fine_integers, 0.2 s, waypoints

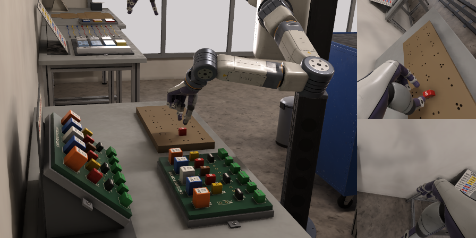R 614 -64 327, 0 0 -100, 100 0 0, 96, tips 15 -12 123, 21 106 124, 4 106 125, -13 107 122, -28 104 102. L 337 524 77, 10 7 -99, -59 81 0, 11, tips 15 -28 124, 15 -65 125, 6 -43 74, -10 -40 66, -21 -39 59. Base. Camera 149 1815 554, 14 -93 -35, -99 -17 4
61392,-6364,32713,22220,22201,-7,9600,1494,-1202,12307,2111,10563,12425,395,10632,12533,-1255,10667,12163,-2814,10435,10223,33654,52377,7719,-9450,28771,504,1073,1467,-2843,12436,1521,-6495,12500,637,-4338,7426,-965,-4014,6603,-2148,-3916,5939,0,0,0

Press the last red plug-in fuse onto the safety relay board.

61372,-6392,32713,22226,22207,-11,9600,1492,-1200,12307,2112,10562,12425,393,10631,12533,-1256,10666,12164,-2815,10434,10224,33634,52389,7309,-7366,30253,51,1067,1468,-2854,12436,1504,-6509,12502,627,-4405,7398,-966,-4015,6615,-2130,-3927,5913,-2,13,1
